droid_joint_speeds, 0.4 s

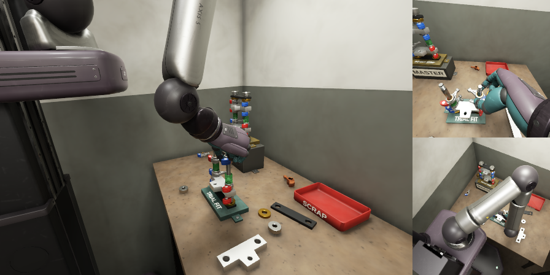R joints 31 68 -15 125 -56 -65 44, 376 -104 168, 14 51 -85, 96 -27 0, 11, tips 16 29 124, 15 64 125, 7 45 63, -10 43 56, -22 41 51. Torso joints 902. Base. Camera 165 -512 372, 33 89 -30, 93 -36 -6

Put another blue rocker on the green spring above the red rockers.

[0.02, 0.16, 0.04, -0.11, 0.06, -0.02, -0.06, 1.00, 0.000, 0.000, 0.000, 0.000, 0.000, 0.000, 0.000, 0.000, 0.000, 0.000, 0.000, 0.000, 0.000, 0.000, 0.000, 0.000, 0.000, 0.000, 0.000]
